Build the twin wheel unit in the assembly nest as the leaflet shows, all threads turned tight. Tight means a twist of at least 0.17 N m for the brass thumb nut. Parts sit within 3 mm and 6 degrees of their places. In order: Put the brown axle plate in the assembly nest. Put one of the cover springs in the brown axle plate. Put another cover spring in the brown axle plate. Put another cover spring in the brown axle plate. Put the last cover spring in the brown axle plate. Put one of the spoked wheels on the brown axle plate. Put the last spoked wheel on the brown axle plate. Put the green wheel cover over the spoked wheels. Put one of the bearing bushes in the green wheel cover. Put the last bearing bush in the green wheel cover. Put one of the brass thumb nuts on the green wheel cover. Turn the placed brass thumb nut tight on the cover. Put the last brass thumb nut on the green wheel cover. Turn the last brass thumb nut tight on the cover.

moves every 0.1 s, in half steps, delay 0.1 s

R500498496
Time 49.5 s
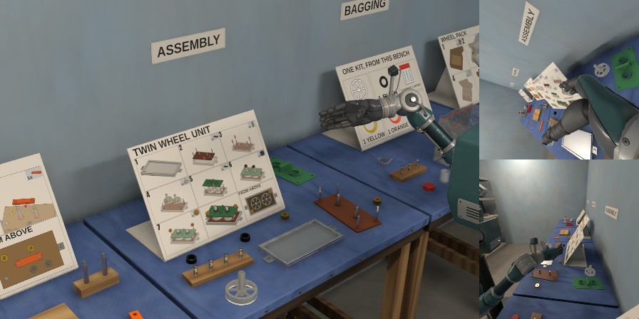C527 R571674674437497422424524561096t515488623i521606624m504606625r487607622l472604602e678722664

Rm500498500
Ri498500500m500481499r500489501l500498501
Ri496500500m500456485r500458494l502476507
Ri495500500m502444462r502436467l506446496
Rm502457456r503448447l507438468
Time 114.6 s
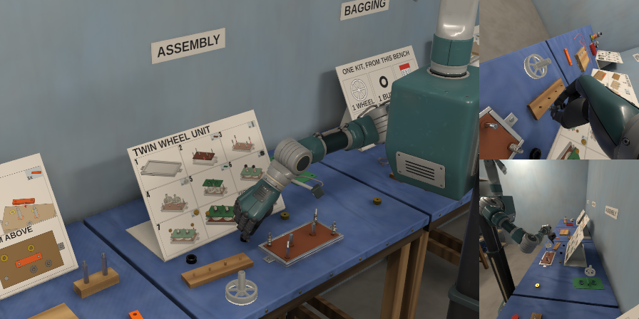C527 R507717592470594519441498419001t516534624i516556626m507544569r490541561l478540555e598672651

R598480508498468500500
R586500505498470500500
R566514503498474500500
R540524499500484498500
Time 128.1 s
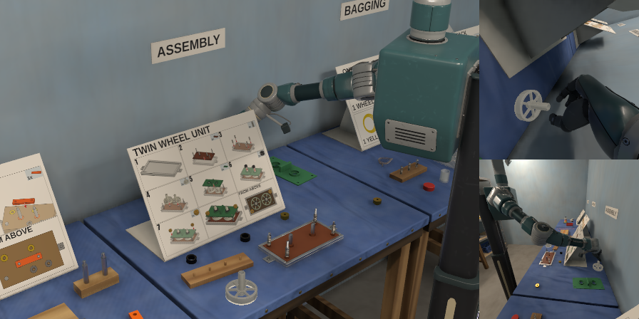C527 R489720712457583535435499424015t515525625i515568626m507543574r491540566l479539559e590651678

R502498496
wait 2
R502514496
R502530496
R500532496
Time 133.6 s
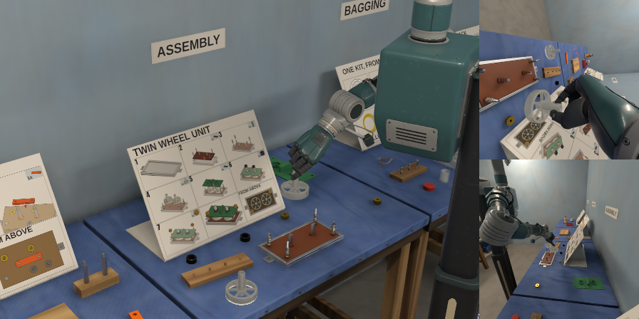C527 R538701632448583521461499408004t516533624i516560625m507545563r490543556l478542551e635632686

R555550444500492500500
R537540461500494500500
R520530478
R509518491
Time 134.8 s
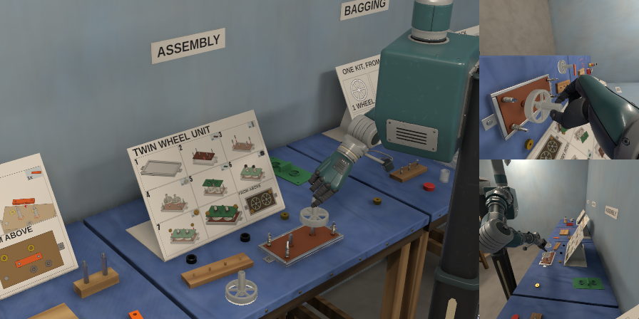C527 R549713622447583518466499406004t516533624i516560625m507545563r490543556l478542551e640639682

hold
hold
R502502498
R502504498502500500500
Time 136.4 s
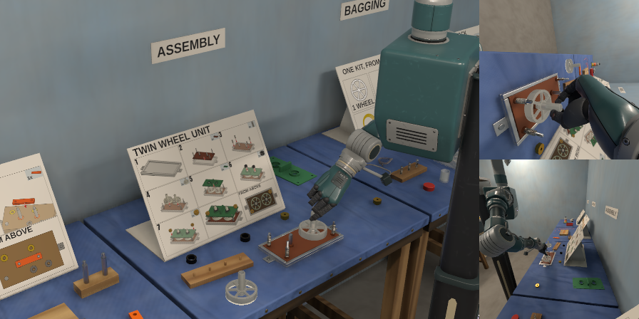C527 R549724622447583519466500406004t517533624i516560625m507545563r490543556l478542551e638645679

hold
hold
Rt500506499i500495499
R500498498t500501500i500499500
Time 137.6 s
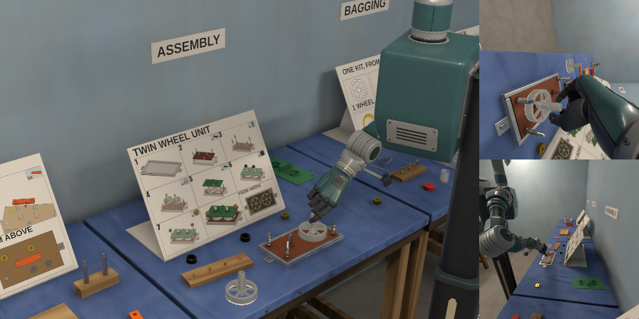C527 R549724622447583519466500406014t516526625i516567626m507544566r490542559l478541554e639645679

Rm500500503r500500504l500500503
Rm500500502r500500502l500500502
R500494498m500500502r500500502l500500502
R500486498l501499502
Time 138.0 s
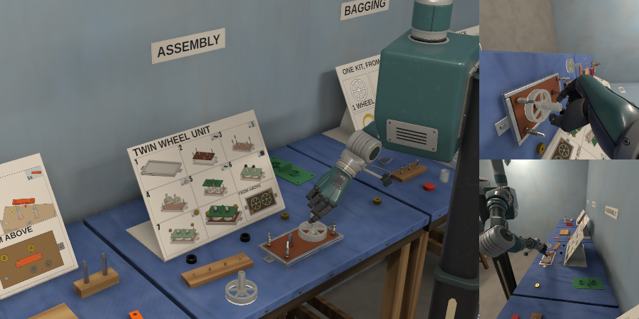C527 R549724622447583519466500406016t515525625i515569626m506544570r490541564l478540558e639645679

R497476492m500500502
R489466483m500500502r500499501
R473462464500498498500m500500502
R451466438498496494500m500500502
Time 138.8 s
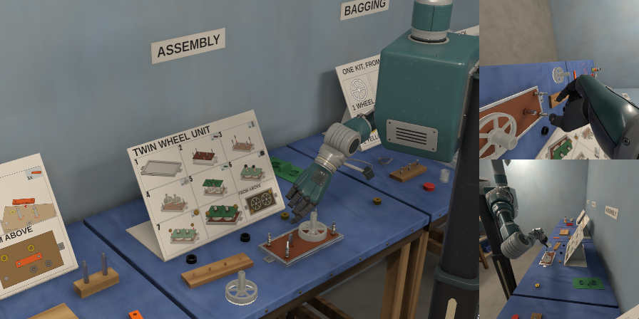C527 R533713602452586515471500404016t515525625i515569626m506543574r490540566l479539559e622657676

R422496399497492490500
R426498404497492490500
R427502408497492490500
R425506408497492490500
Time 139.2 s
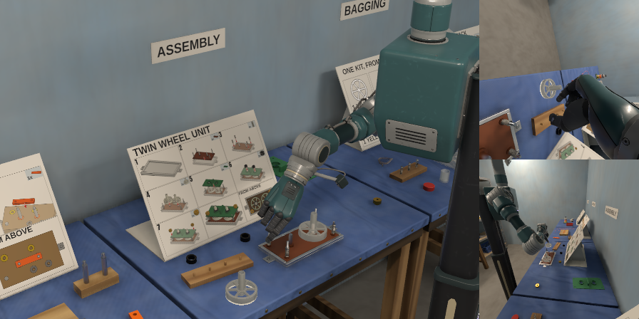C527 R517713581459591510476500403016t515525625i515569626m506543574r490540566l479539559e595670664

R431512412497492492500
R442518425497494492500
R460524449498496494500
R478528470
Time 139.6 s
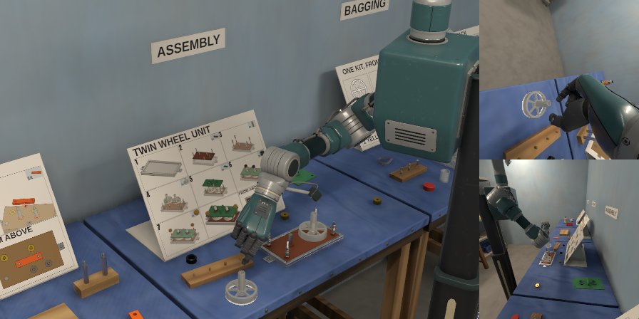C527 R503716563465594506481499402016t515525625i515569626m506543574r490540566l479539559e575673649

R493524487498498500500
hold
R500502498500500500500
R500500498
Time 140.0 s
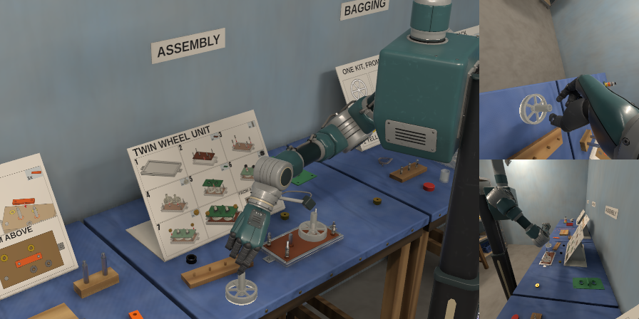C527 R501720561466594505482499402016t515525625i515569626m506543574r490540566l479539559e572673645

hold
R502508498
R500524498
R500530498
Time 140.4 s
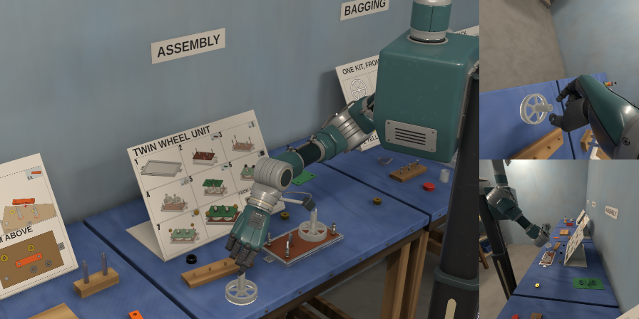C527 R501721561466594505482499402016t515525625i515569626m506543574r490540566l479539559e572674644

R500526498
R502518496
R502514498
R500508498t499506500i500494500
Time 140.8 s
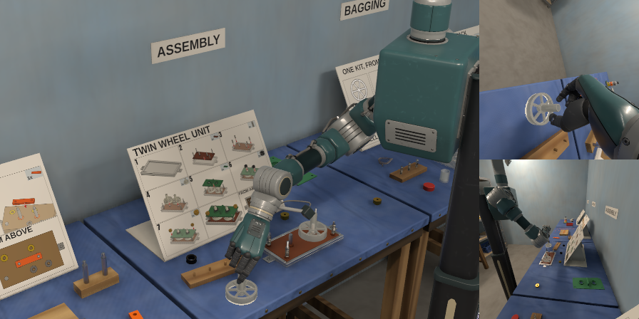C527 R501727561466594505482499402016t515525625i515569626m506543574r490540566l479539559e573675643

R500504498
Rt500506500i501493500
Rt501505500i501493500
Rt501505500i501493500
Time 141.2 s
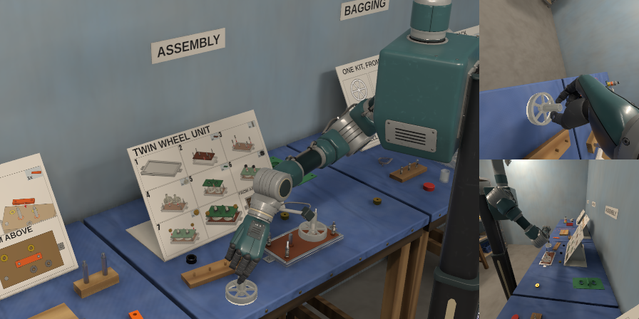C527 R501727561466594505482499402007t515531625i516562626m506543574r490540566l479539559e573675643

Rt500503500i500497500
Rt500504498i500494498
Rt500509497i501490496m500500497r500501498l500501498
Rt501512496i502487495r500500497l501500497
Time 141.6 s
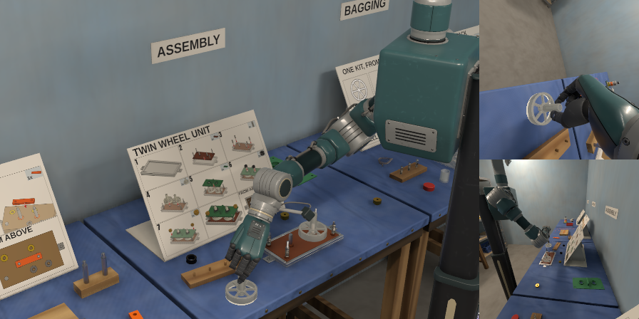C527 R501727561466594505482499402005t515532625i515560626m506544574r490540566l479539559e574675643

Rt501513496i502489496m500500497
Rt502514496i502489496m500500497r500500497l501500497
Rt502513496m500500497r500500497
Rm500500497l500500498
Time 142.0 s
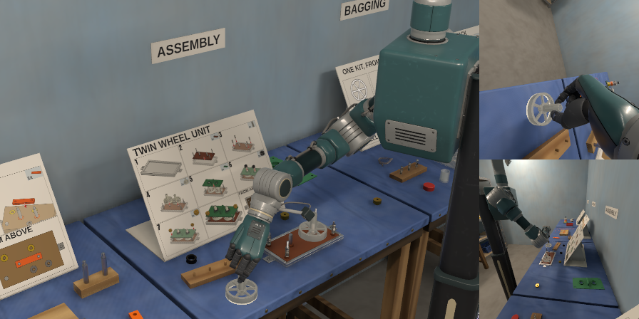C527 R501727561466594505482499402004t515533624i516559625m506544570r490540562l479539556e574675643

Rm500500497r500500497l500500498
hold
R500498498m500500497r500501497l500501498
R500494498
R500486498m500500497r500501498l500501498
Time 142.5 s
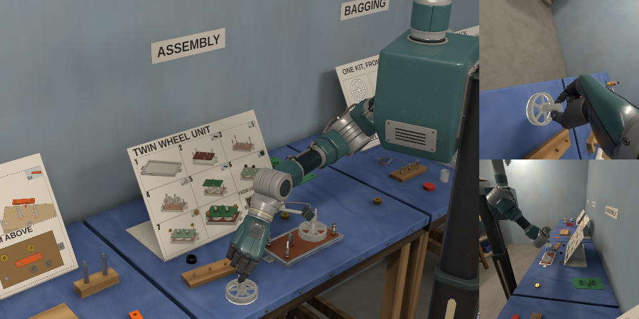C527 R501727561466594505482499402004t515533624i516559625m507544566r490540559l479540553e573675643

R502478498
R504468500
R505460506m500501499r500501499l500501499
R518452526500502500500
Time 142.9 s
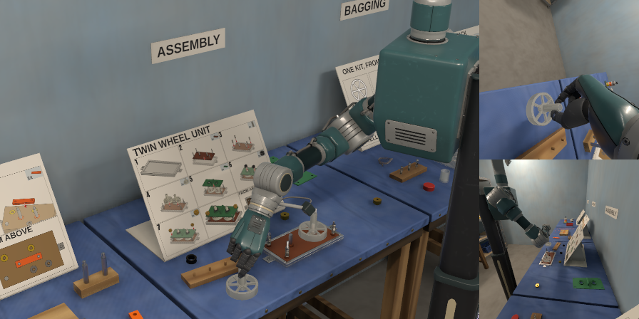C527 R501723561466594505482499402004t515533624i516559625m507544564r490541557l478541551e573674644

R538450551500506500500
R554454573500508500500r499502499
R561464585500510500500
R565474590500510500500
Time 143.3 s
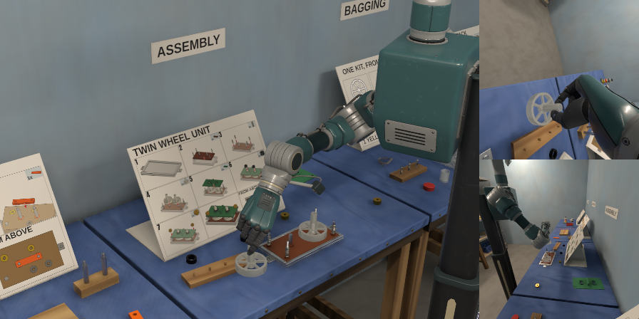C527 R508712571465594506479499402004t515533624i516559625m507545563r490542556l478542551e580671655

R565480592500510500500
R565486590500508498500
R561490587502508498500
R556500579502510500500
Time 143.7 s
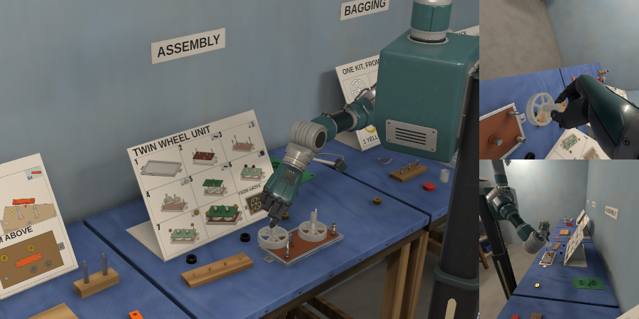C527 R522708592466594508472498404004t515533624i516559625m507545563r489543556l478542551e599664671

R549512566500510500500
R534520547
R518526524
R507524507
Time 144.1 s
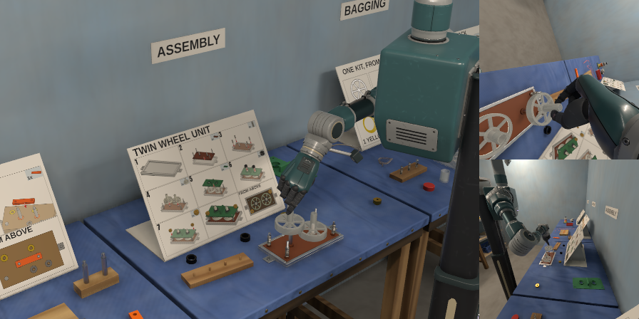C527 R532710607466593511466498406004t515533624i516559625m507545563r489543556l478542551e615655679

R502512500
hold
R502500498500502500500
hold
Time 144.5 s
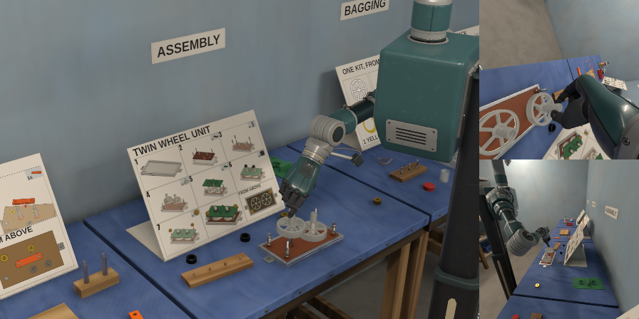C527 R533713608466594511466498406004t515533624i516559625m507545563r489543556l478542551e616655679

hold
R498500498
R498502498498500500500
R500508496
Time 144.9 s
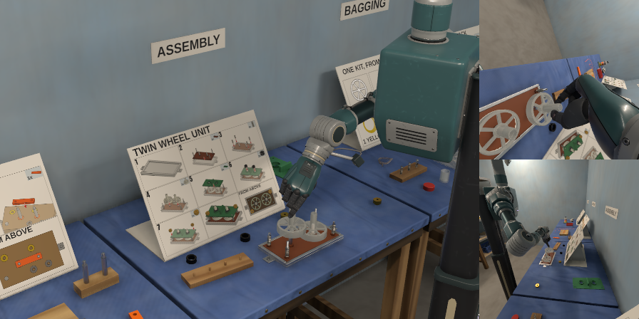C527 R533713609466594511465498406004t515533624i516559625m507545563r489543556l478542551e617655678

R502514498
R500516496
R500516496
R500518498
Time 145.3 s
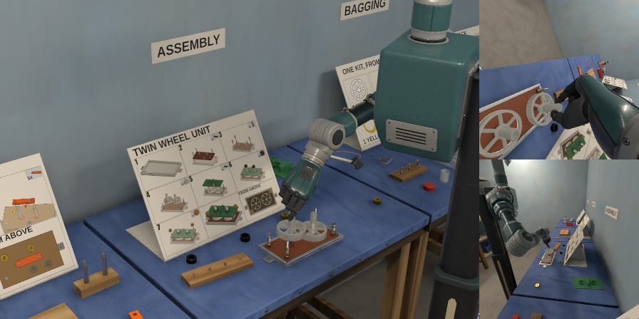C527 R533715609467594510465497406004t515533624i516559625m507545563r489543556l478542551e617656678

R502518498
R502520496
R502524496
R500524498
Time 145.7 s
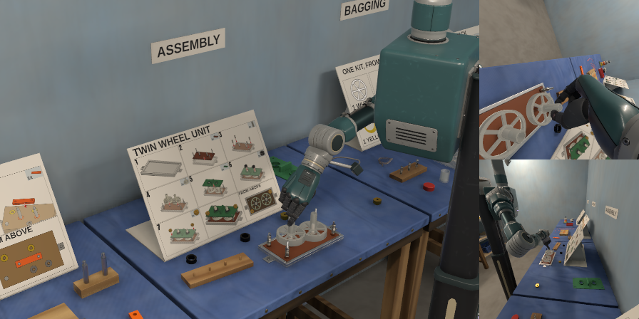C527 R533720609466594510465497406004t515533624i516559625m507545563r489543556l478542551e617657677

R500518498
R500510498
hold
hold
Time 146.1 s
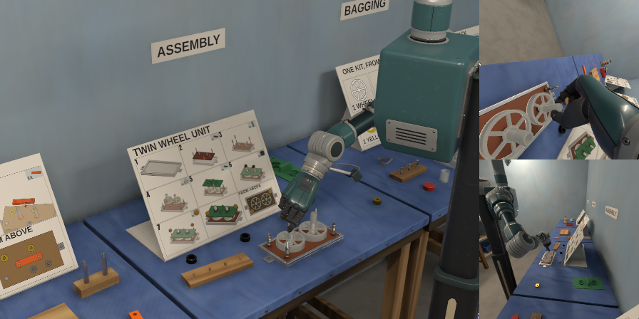C527 R533724609466594510465497406004t515533624i516559625m507545563r489543556l478542551e617658676

Rt501509497i501491497
Rt500503499i500497499
R500498496t500499500i500501500
Rt500499500i500501500
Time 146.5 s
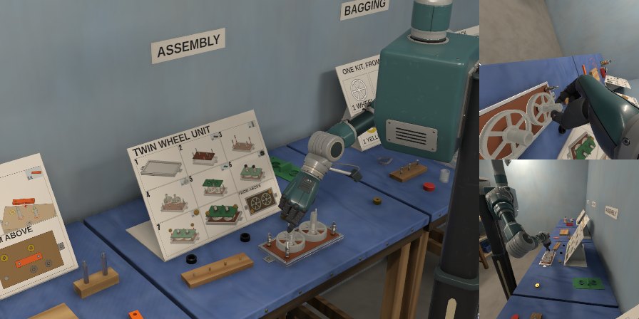C527 R533724609466594510465497406005t515532624i516560626m507545563r489543556l478542551e617658676

Rt500498500i500502500
Rt500498500i500502500
Rt500494500i499506500m500500502r500499501l500499501
Ri499506500m500501504r500499502
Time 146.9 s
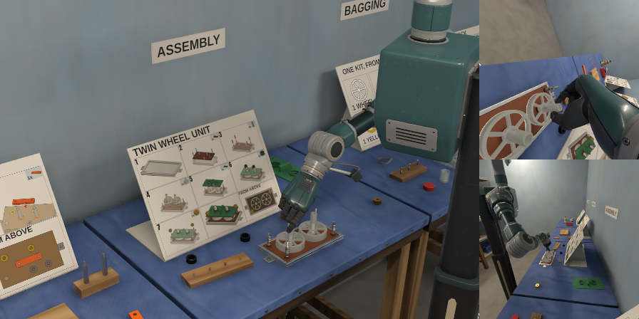C527 R533724608466594510465497406009t515530624i516563626m507545563r489543556l478542551e617658676

Rm500499507r500498506l500499504
Ri500502500m500499504r500499504
Rm500497505r500498507l501499506
Rm500499504r500499505
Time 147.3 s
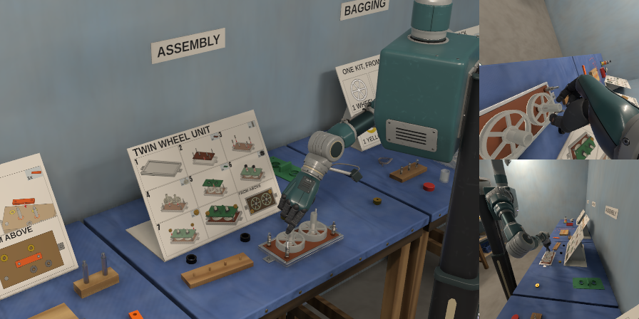C527 R533724608466594510465497406016t515525624i515568626m507544569r490541561l478540554e617658676

R500498498l501499504
R500490498r500500502
R502480500t500503500i500497500m499501502
R501468510i501495499
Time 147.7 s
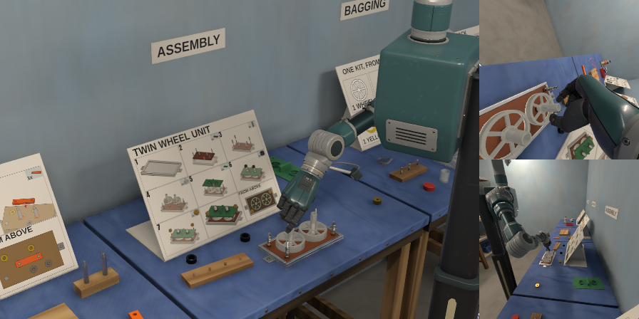C527 R533721609466594510465497406015t515525624i515568626m507543573r490540566l479539559e617657677

R500460526500506502500t501508499i501491498m500500499r500500498l500500499
R501454556500526500500t501500500i500498500m500500501r501500500l500500501
R503452585500546500500t501503499i500497499m500500499l501500500
R504460601500556500500t500498501i499504501m500500501r500500501l501500501
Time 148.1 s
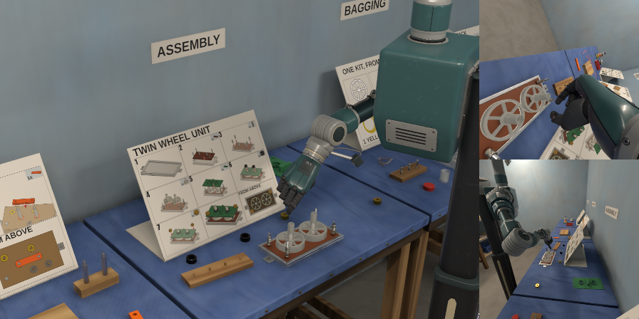C527 R533713618468594514453497412008t515530624i516562625m506543573r490540565l478539559e621653680

R503470609500560500500m500500501
R501478612502560498500i499503501
R503484617502560498500
R502490623502564500500
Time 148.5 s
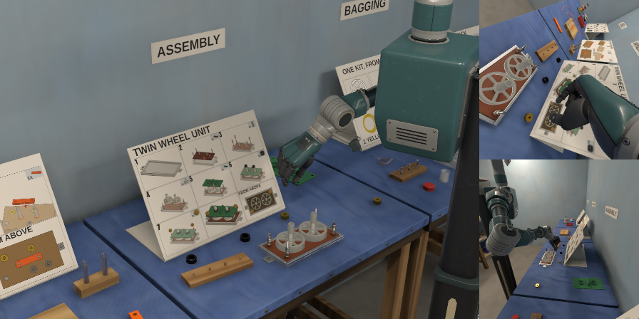C527 R534707643478594526420497440011t515529625i515565626m506543574r490540566l479539560e633645682

R502494627502566500500
R502498623502564500500
R502504621502560500500
R502512621502562498500e494506500
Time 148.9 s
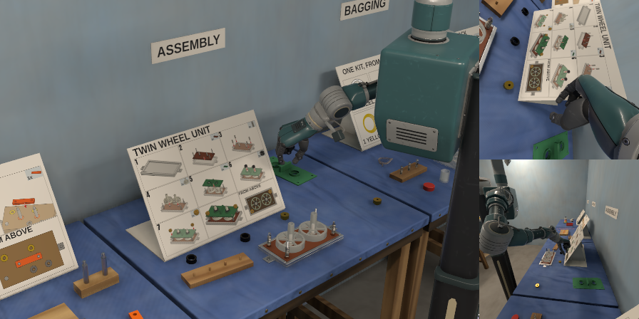C527 R534706670492594533401497483011t515528625i515565626m506543574r490540566l479539560e639641682

R500516620502564498500
R498520618502562498500
R501528612502562498500
R501538608502562500500
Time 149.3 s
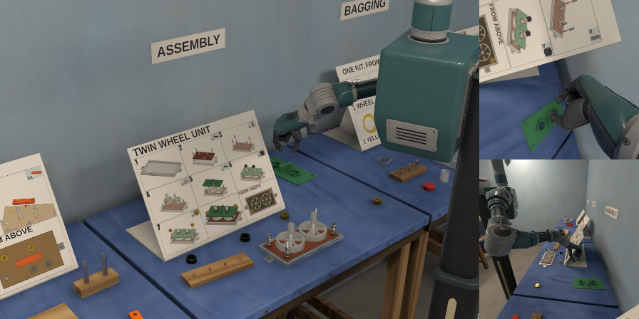C527 R535711700510594532406499535011t515528625i515565626m506543574r490540566l479539560e634647680

R502548602502562500500
R501556582502556498500
R499558558502544498500
R497550532502524498500
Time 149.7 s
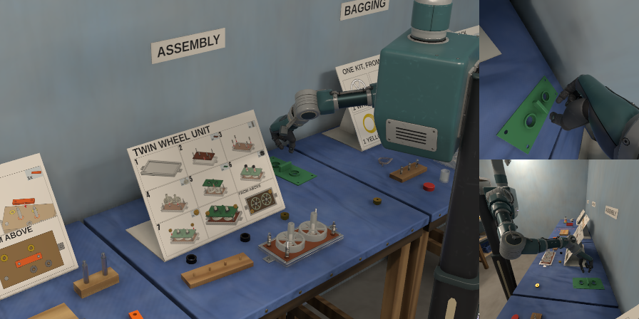C527 R536721718522594525425499567011t515528625i515565626m506543574r490540566l479539560e626655677

R499540512
R500522500502500500500
hold
hold
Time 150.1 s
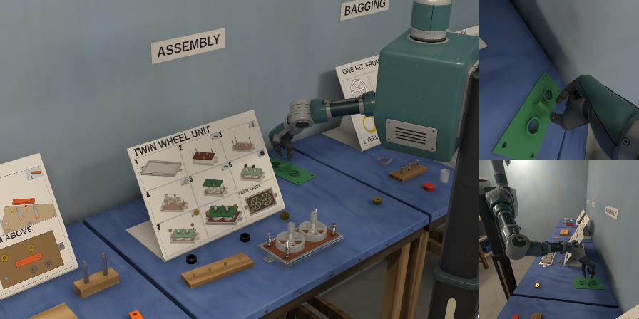C527 R536728721524594524430499572011t515528625i515565626m506543574r490540566l479539560e621660674

hold
R500500496
R500502496
R502516496
R502530496
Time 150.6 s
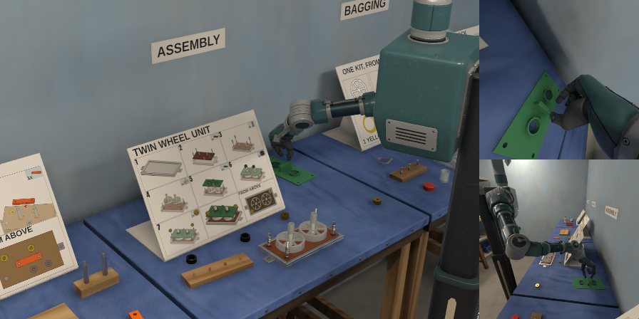C527 R536728721524594524430499571011t515528625i515565626m506543574r490540566l479539560e621660674

R502532496
R500524496
R500518498
R500512496t500504500i501496500
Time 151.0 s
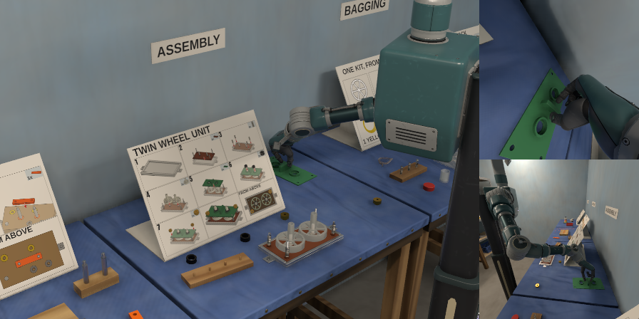C527 R536735721524594524430499572011t515528625i515565626m506543574r490540566l479539560e619663672

R502506498t500507500i501494500
hold
Rt499506500i500494500
Ri500494500
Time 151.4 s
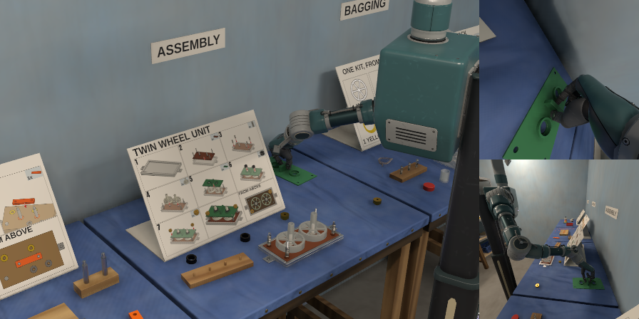C527 R536737721524594524430499572003t515534625i516560626m506543574r490540566l479539560e619664672

Rt500500499i501494500
Rt501505498i501495498
Rt501512496i502490496m500500498r500500498l500500498
Rt502520493i503486493m500500497r500500497
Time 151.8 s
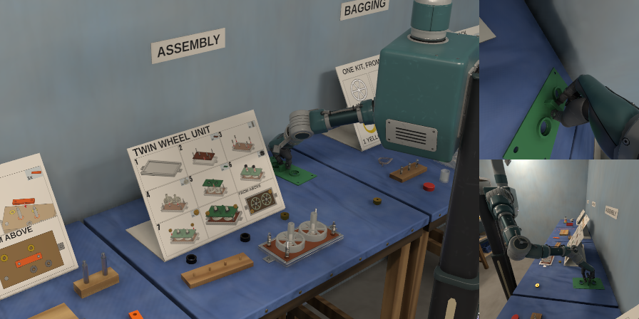C527 R536737721524594524430499571001t515534625i516556626m506543574r490540566l479539560e619664672

Rt502520493i503484493m500500497l501500497
Rt501518493m500500497r500500497
Rt501517494m500500497r500500497l501501497
Ri501483493m500500497
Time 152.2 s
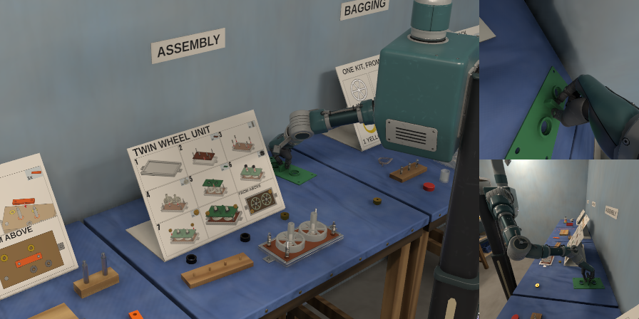C527 R536737721524594524430499572000t516537624i518557625m506543571r490540563l479539557e619664672

Rm500500497r500500497l500500498
Rt502517494m500500497r500501497l500500498
R500496496
R500492496m500500497r500501498l500501498
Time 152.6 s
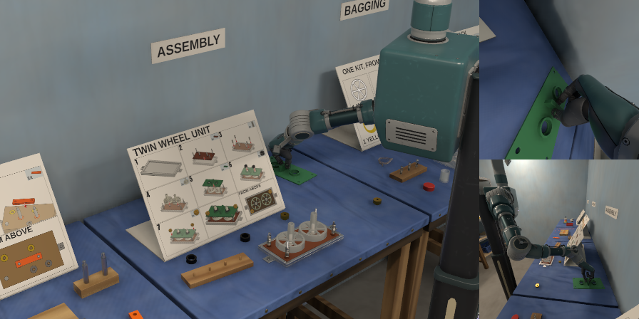C527 R536737721524594524430499571000t515537624i516556625m506544567r490540559l479540554e619664672

R500488498
R502482498e503488510
R502474496m500501498r499501499l500501499
R511464487
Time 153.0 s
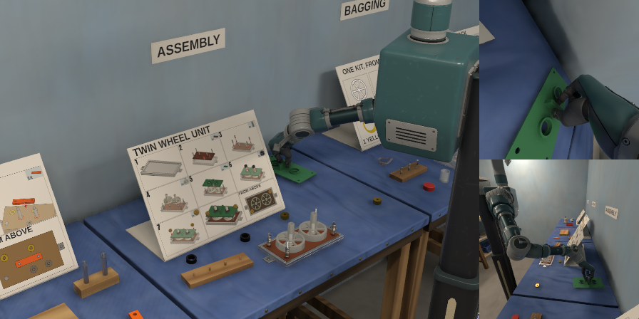C527 R536734721524594525430499571000t515537624i516556625m506544565r490541557l479541552e620662673

R522458472
R544458447500492500500r500501499
R560464425500484500500
R566472407500478500500
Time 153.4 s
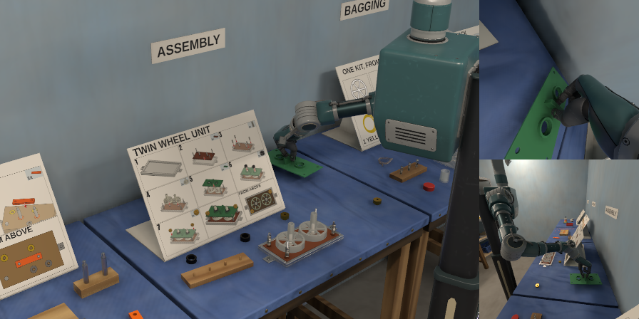C527 R541727715523594525428499570000t515537624i516556625m507545563r490542557l478541551e628658675

R562478399500472500500
R555482394498466498500
R545484389498460498500e549440510
R534486382500456500500e535448509
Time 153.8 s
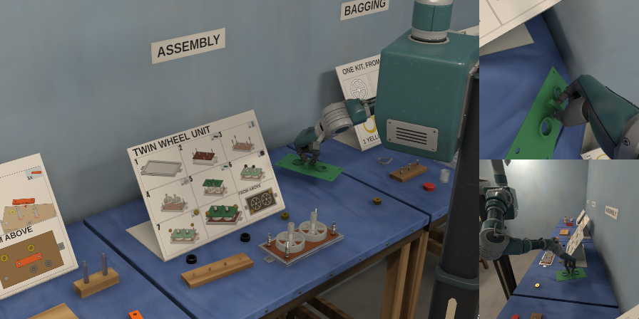C527 R554721695517594530416498554000t515537624i516556625m507545563r490542556l478541551e644647676

R522486379500452500500
R506486378498450500500
R492484379498448500500
R478482380498446500500
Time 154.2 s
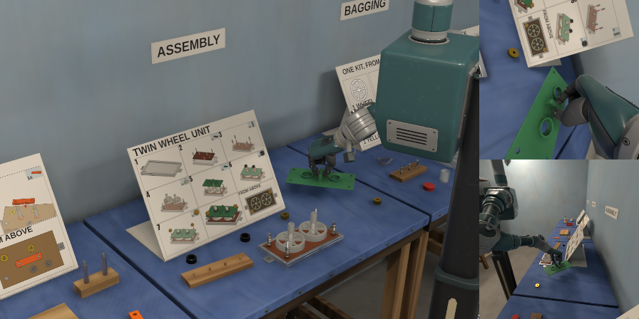C527 R559718670506594535402498522000t515537624i516556625m507545563r490542556l478541551e650639677

R465482383500444500500
R459482386500446500500
R457482392500450500500
R456482394498452500500
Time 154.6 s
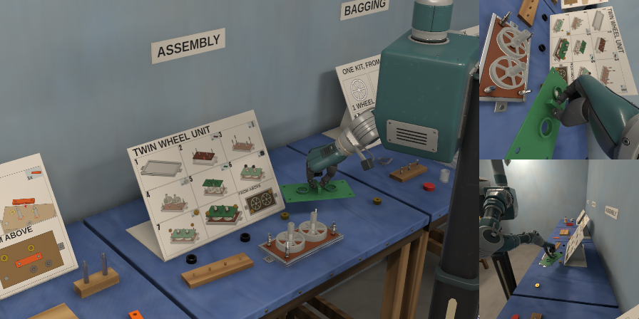C527 R552715645492593535402498481000t515537624i516556625m507545563r490542556l478541551e647646675

R458486396498452500500e446542496
R465494407500456500500e448536496
R474502420500462500500e456530494
R486512445498476500500
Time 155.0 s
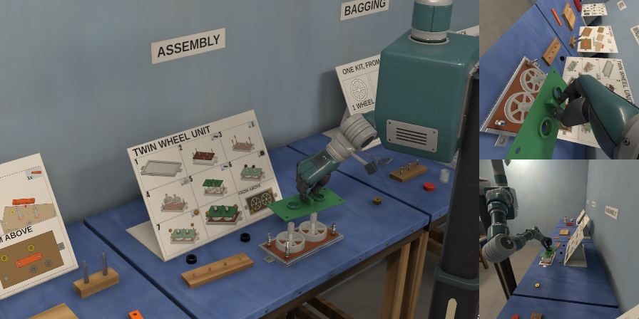C527 R543712623481593530414499449000t515537624i516556625m507545563r490542556l478541551e636657673

R496518470
R501522486
R500522494
R500518496
